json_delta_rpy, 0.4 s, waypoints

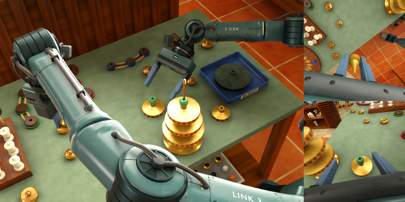R 560 -113 84, 14 86 -50, 99 -16 -1, 87. L 592 224 295, -1 0 -100, -99 -11 1, 27. Base. Camera 195 504 891, 35 -54 -77, -87 -49 -5

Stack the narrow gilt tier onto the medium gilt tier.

{"right": {"position": {"x": 9.6, "y": -0.6, "z": -9.0}, "rotation": {"roll": -0.4, "pitch": -0.6, "yaw": -1.6}}, "left": {"position": {"x": -0.3, "y": -0.3, "z": 0.4}, "grip": 0.00}, "base": {"forward": 0.0, "left": -0.1, "turn_left": 0.0}}
